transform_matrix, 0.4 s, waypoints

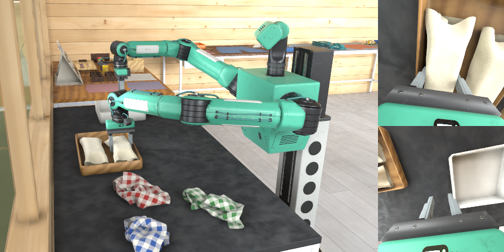R 614 -480 178, -1 0 -100, 1 -100 0, 36. L 679 -124 29, 1 0 -100, 100 0 1, 65. Base. Camera 896 1359 649, -31 -89 -33, -95 32 2
right matrix: 1.000 0.006 -0.008 0.614 0.006 -1.000 -0.004 -0.480 -0.008 0.004 -1.000 0.178; gripper: 0.036
left matrix: -0.001 1.000 0.005 0.679 1.000 0.001 -0.005 -0.124 -0.005 0.005 -1.000 0.029; gripper: 0.065
base: 0.000 0.000 0.000

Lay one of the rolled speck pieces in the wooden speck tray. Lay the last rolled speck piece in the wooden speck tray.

right matrix: 1.000 0.006 -0.008 0.614 0.006 -1.000 -0.005 -0.480 -0.008 0.005 -1.000 0.178
left matrix: -0.001 1.000 0.005 0.681 1.000 0.001 -0.005 -0.124 -0.005 0.005 -1.000 0.033; gripper: 0.077
